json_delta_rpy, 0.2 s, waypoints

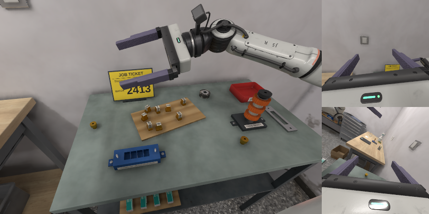R 518 -57 293, 22 95 -23, 91 -12 39, 128. L 480 262 462, 94 -32 -7, -30 -93 22, 128. Base. Head -20 41. Camera 149 -29 453, 70 -26 -66, -34 -94 0

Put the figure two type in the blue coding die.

{"right": {"position": {"x": -18.8, "y": 6.8, "z": -70.0}, "rotation": {"roll": -39.6, "pitch": -23.6, "yaw": 33.6}}, "left": {"position": {"x": -0.5, "y": 0.9, "z": -0.7}}, "base": {"forward": -0.4, "left": 0.0, "turn_left": 0.0}, "head": {"pan": 0.1, "tilt": 0.0}}
